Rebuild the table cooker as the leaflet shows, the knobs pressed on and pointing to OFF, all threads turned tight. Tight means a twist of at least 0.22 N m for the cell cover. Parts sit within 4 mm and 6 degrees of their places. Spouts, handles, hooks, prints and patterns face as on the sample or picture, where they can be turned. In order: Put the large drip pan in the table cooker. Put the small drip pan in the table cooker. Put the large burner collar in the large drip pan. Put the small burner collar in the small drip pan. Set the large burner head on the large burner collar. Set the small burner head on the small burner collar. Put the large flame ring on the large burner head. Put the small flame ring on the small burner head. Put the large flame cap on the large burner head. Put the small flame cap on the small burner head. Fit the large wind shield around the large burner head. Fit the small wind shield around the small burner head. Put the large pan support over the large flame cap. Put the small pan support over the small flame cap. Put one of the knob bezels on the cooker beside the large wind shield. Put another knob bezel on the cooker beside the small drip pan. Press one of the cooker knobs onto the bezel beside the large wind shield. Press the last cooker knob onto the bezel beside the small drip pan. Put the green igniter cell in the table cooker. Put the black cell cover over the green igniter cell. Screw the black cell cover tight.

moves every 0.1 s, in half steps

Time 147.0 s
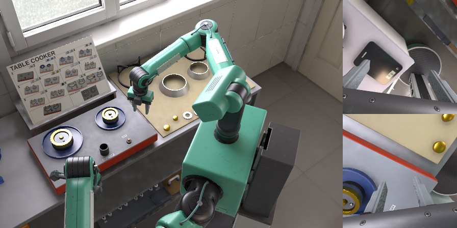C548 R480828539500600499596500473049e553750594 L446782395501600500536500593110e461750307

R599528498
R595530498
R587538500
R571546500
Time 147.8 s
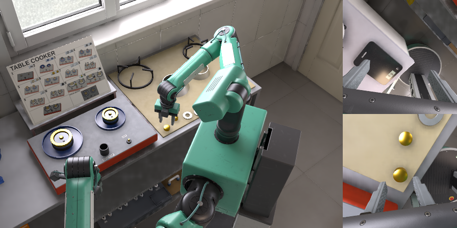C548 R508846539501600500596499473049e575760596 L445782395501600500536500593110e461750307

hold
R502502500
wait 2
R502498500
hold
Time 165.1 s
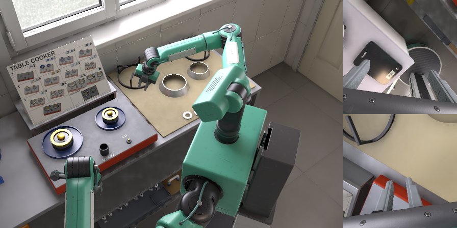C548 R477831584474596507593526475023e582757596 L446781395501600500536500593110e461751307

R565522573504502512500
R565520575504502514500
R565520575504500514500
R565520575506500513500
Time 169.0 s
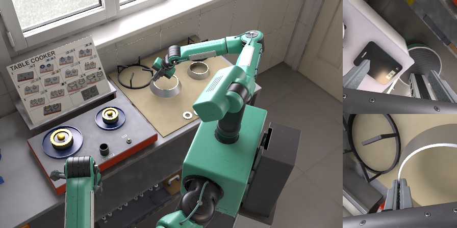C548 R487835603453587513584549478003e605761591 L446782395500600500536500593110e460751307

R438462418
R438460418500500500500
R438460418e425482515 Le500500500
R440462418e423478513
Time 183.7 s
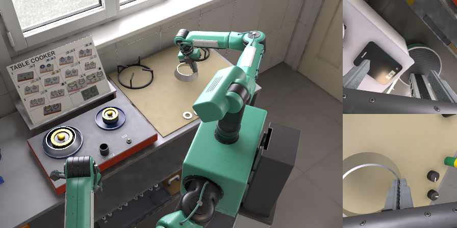C548 R543835622539592491589461476003e606761591 L446782395501600500536500593110e460751307

R427474426
R429476425
R429476425
R429474425e443490512 Le500500500
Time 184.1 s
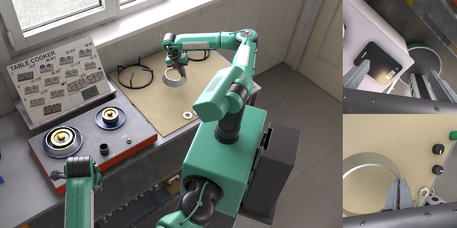C548 R527831606538592491589461476003e596761594 L446782395500600500536500593110e460751307

R429474425e437490511
R429474425e435492509
R431476425e432492508
R429474425e428490506
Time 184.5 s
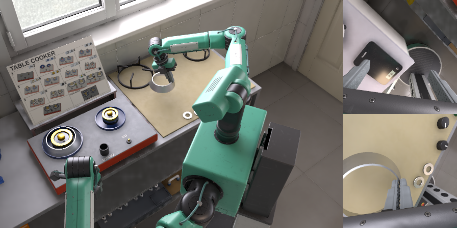C548 R511826589538592491589461476003e583759596 L446782395500600500536500593110e460752307

R429474425e424488503
R430476423
R432476423
R433476425
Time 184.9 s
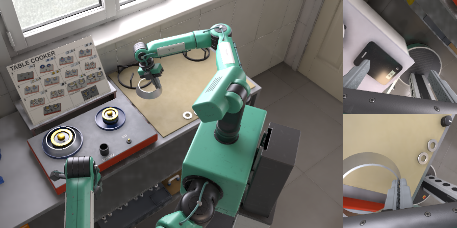C548 R495821572538592491589461476003e565757596 L446782395500600500536500593110e460752307

R431474425
R427474428e411484483
R423476430
R422480433
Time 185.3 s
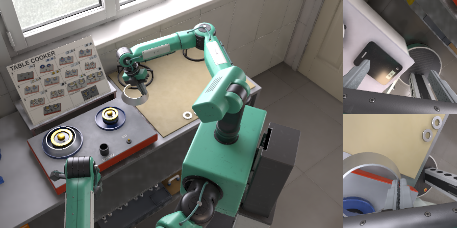C548 R478816556538592490589461476003e546754592 L446782395500600500536500593110e460752307

R422486435
R420492435
R420500439
R434514449e423502459
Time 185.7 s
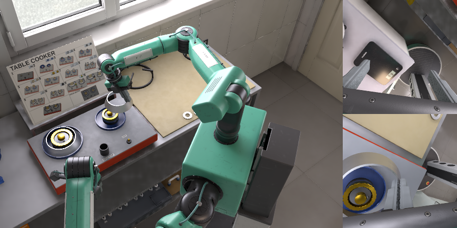C548 R460814542538592490589460476003e526754584 L446782395500600500536500593110e460752307

R450528461
R470546476
R486558488
R497548496
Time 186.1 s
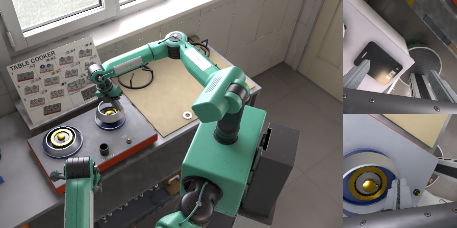C548 R452824535538592490589461476003e517757579 L445782395501600500536500593110e461752307

R502528498
R502510500
hold
hold
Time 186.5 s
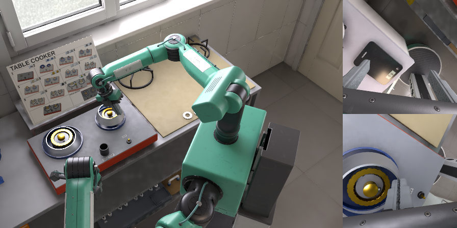C548 R452828535538592490589461476003e516759578 L446782395501600500536500593110e461752307

hold
hold
hold
R503498504
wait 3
R502502500497500496500
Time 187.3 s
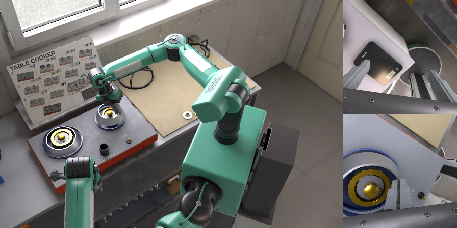C548 R452828536538592490589461476003e516759579 L446782395501600500536500593110e461752307

R502508500497500494500
R500516502499500496500
R502520502
R502516500
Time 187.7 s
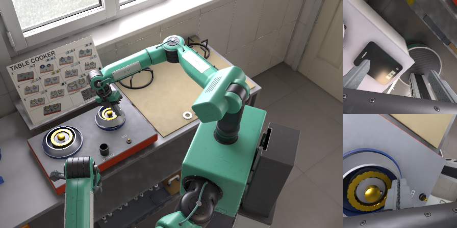C548 R452832536541591489587458476003e515761578 L445782395501600500536500593110e461752307

R502510500
R504508499
R504508499
hold
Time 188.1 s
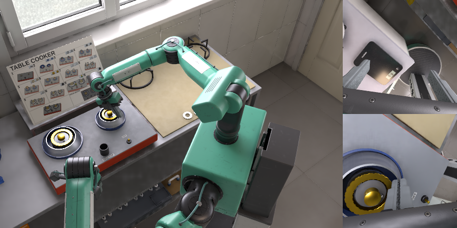C548 R452834536541591489587458476003e515763577 L446782395501600500536500593110e461752307

R500502502500500500510
R500500502500500500505
hold
R496498501
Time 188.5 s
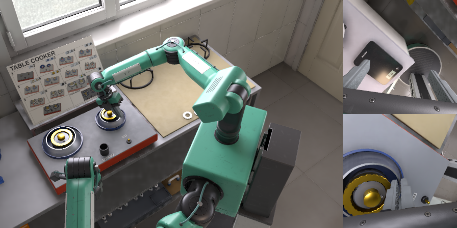C548 R452834536541591489587458476005e515763577 L446782395500600500536500593110e461752307

R500494500
R502486500
R504478499
R504474497
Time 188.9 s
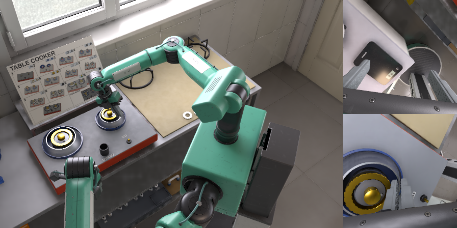C548 R452832536541591489587458476006e515762578 L445782395501600500536500593110e461752307

R504474499
R502480500
hold
hold
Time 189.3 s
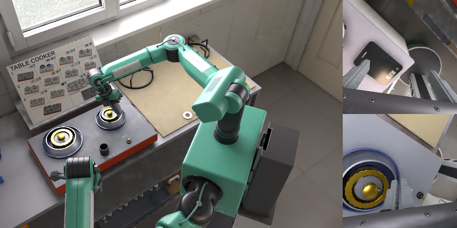C548 R452828536541591489587458476006e515760578 L446782395501600500536500593110e461752307

R504500501
R504498501
R507484509
R511472521
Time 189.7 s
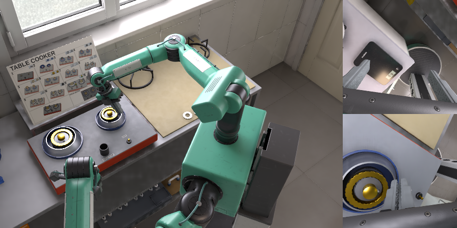C548 R453826537541591489587458476006e516760578 L445782395501600500536500593110e461752307

R520470540500500502500e522480515
R531476558501500504540
R539488577501498508540
R543500587501496510540
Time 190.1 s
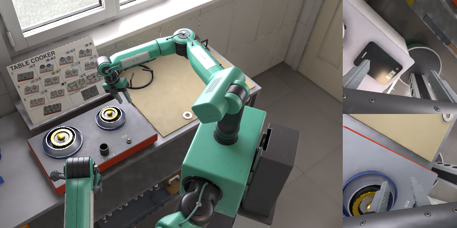C548 R459823551537592490589462477051e526756584 L446782395501600500536500593110e460752307

R546508592504498512535
R545510590504498512500
R545510590504496512500e570498526
R543510589504496512500
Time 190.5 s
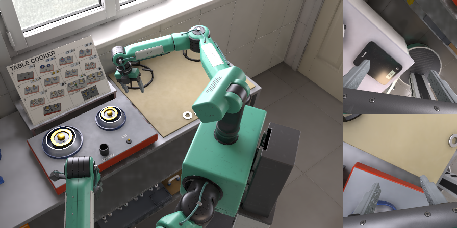C548 R469825572529596493593471478075e543757592 L446781395501600500536500593110e461752307

R536510594504498512500
R528510595504498514500
R520510598504496514500
R516510597502496512500
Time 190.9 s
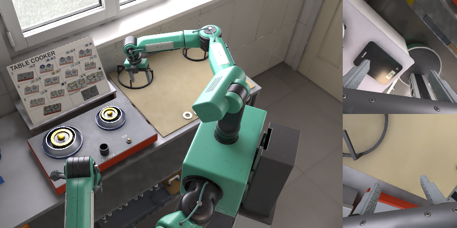C548 R474828593519598496596480480075e556758595 L446782395500600500536500593110e461752307

R516510597502498512500
R516508597504498514500e525498503
R518508598504496514500
R518508594504496514500
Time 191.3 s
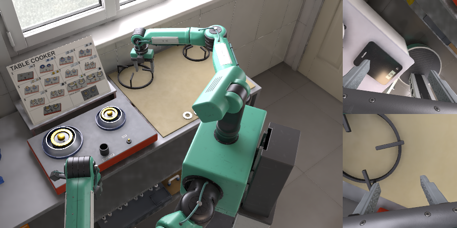C548 R478830616510599498598490482075e562759596 L446782395500600500536500593110e460752307

R518508584504498514500
R514504567504498512500
R511502545503498510500
R506500525503498508500
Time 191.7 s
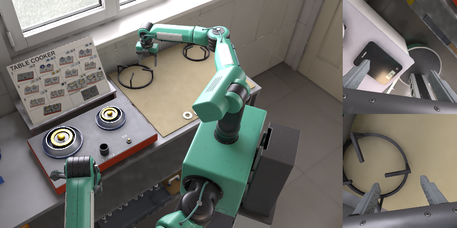C548 R480832629502600500599498483075e566760596 L446781395500600500536500593110e460752307

R503498510
hold
hold
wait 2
R499498496
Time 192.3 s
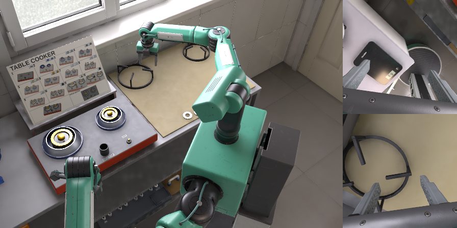C548 R480832630501600500599499484075e567760596 L446782395500600500536500593110e460752307

hold
R501496496
hold
R502498498500500502500
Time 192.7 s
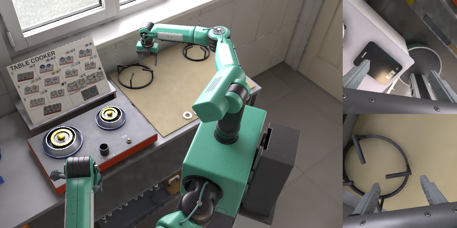C548 R480832629501600500599499484075e567760596 L446782395500600500536500593110e460752307

hold
R500510498
R500524498
R500532498
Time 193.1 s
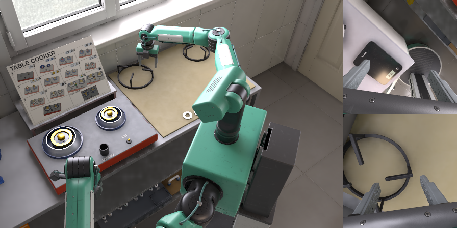C548 R480836629501600500599500484075e566761596 L446782395500600500536500593110e460752307

R500532498
R500530498
R500528498
R502522500
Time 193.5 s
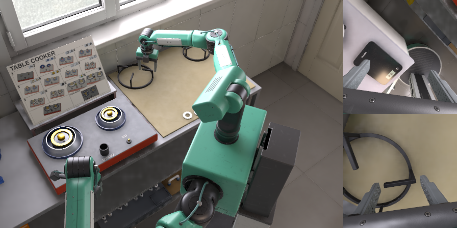C548 R480843629501600500599500484075e565764596 L446782395500600500536500593110e460752307

R502516500
R502508498
hold
hold
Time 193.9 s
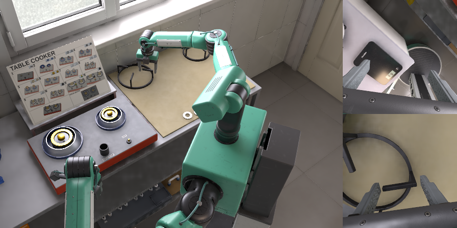C548 R480845629500600500599500484075e564764596 L446782395500600500536500593110e460752307

R500496498500500500460
R500496498500500500460
R502498498500500500460
R502498500500500500490
R502498500500500500490
R502498498500500500490
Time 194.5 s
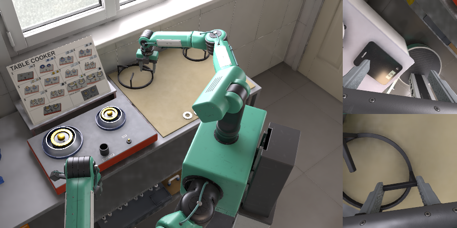C548 R480844629501600500599500484060e564764596 L446782395500600500536500593110e460752307

hold
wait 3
R505480493
R510462486
R520446469
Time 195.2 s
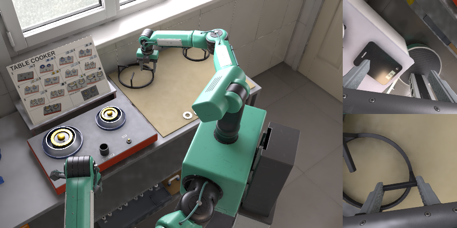C548 R480841628502600500599498484060e566763596 L445782395501600500536500593110e460752307

R535440448
R549446432e569482502
R557460421e575488499
R558466415e572494494
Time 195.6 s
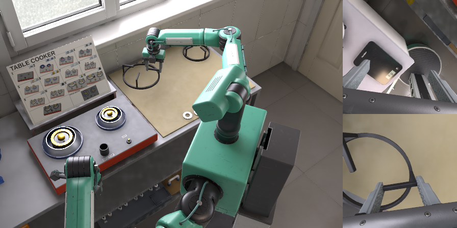C548 R490831615501600501599499484060e581760596 L446781395500600500536500593110e461751307

R556466411e570498492
R554466409e561500491
R549466406e553500490
R535464404e533498493
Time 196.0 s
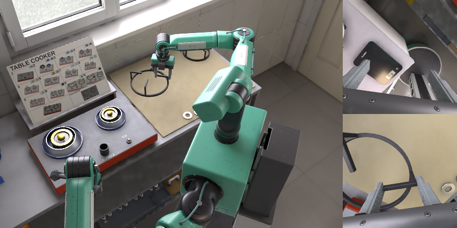C548 R502824595501600501599499484060e595760594 L446781395501600500536500593110e460752307

R522464400
R507466398
R491464396500498502500
R475464398
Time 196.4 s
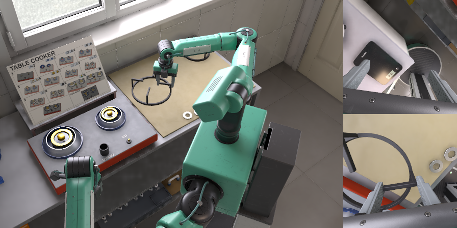C548 R504817573501600501599499484060e595759594 L446781395501600500536500593110e460751307

R462464404e431484510
R449466412e413480511
R438466418e396478505
R429472425e389480500
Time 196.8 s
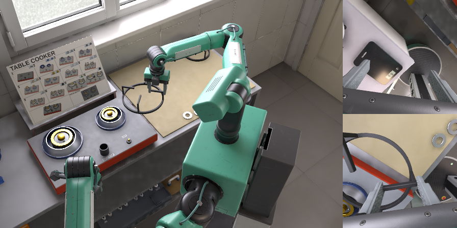C548 R493811554501600500599499484060e576755596 L446782395500600500536500593110e460752307

R422478433e388482494
R418488435e387482486
R416494435500498502500
R416494437
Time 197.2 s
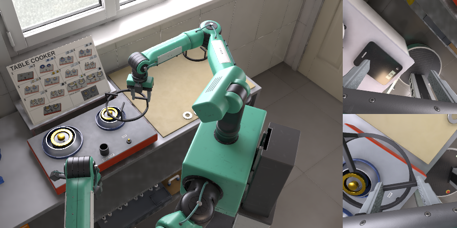C548 R475808539502600500599498485060e551751593 L446782395500600500536500593110e460752307

R416494435
R418494437
R416494437
R416494437e408490451
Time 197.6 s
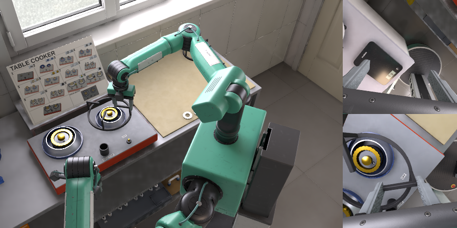C548 R456808525502600500599498485060e528750585 L445782395500600500536500593110e460752307

R416494439
R415494442501498504500
R413494444
R410494450
